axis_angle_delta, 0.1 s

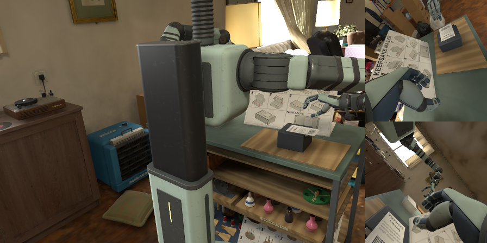R 485 -189 892, -3 71 -71, -2 71 71, 31, tips 13 17 105, 18 61 105, 4 61 105, -10 63 102. L 525 149 938, -21 15 -97, -60 76 25, 41, tips 13 -13 104, 18 -66 105, 4 -66 105, -10 -67 102. Base. Camera -629 -534 1283, 68 65 -35, 66 -74 -9

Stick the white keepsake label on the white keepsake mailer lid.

right position: 0.0 0.0 0.0; gripper: 3.2; thumb: 0.0 0.0 0.0; index: 0.0 0.0 0.0; middle: 0.0 0.0 0.0; ring: 0.0 0.0 0.0
left position: 0.0 0.0 0.0; rotation: -0.92 -0.36 0.15 0.1; gripper: 4.1; thumb: 0.0 0.0 0.0; index: 0.0 0.0 0.0; middle: 0.0 0.0 0.0; ring: 0.0 0.0 0.0
base: 0.1 -4.1 0.0
